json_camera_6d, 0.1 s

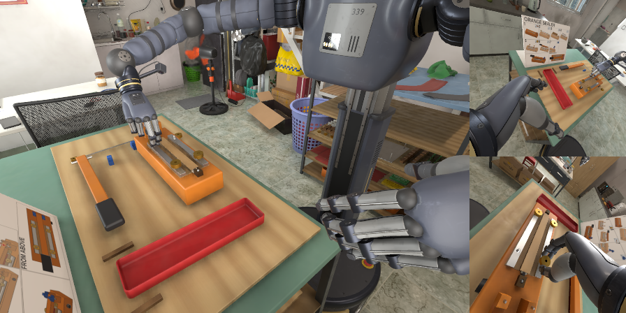R -235 -48 718, 3 84 54, 54 44 -72, 18, tips 16 29 124, 24 62 126, 7 63 125, -10 43 56, -22 42 51. L 153 36 278, -17 5 98, 92 -36 18, 96, tips 15 12 123, 21 -106 124, 4 -106 125, -13 -107 122, -28 -104 102. Base. Camera 441, -3 -84 -54
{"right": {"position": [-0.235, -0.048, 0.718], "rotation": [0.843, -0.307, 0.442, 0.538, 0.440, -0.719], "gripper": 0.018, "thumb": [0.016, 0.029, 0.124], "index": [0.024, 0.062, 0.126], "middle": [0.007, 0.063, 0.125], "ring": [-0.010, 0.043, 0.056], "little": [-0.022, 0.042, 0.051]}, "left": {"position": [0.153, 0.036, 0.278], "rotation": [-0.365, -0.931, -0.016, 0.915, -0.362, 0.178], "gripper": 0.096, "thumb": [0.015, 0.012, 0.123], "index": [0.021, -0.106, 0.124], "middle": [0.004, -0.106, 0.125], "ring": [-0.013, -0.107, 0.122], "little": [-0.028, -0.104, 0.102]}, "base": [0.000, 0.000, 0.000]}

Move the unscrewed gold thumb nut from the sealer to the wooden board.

{"right": {"position": [-0.235, -0.048, 0.717], "rotation": [0.514, -0.479, 0.712, 0.857, 0.257, -0.446], "gripper": 0.003, "thumb": [0.016, 0.043, 0.121], "index": [0.023, 0.056, 0.124], "middle": [0.006, 0.058, 0.123], "ring": [-0.010, 0.044, 0.056], "little": [-0.022, 0.042, 0.050]}, "left": {"position": [0.153, 0.038, 0.278], "rotation": [-0.365, -0.931, -0.017, 0.915, -0.362, 0.177], "gripper": 0.096, "thumb": [0.015, 0.012, 0.123], "index": [0.021, -0.106, 0.124], "middle": [0.004, -0.106, 0.125], "ring": [-0.013, -0.107, 0.122], "little": [-0.028, -0.104, 0.102]}, "base": [0.000, 0.000, -0.001]}
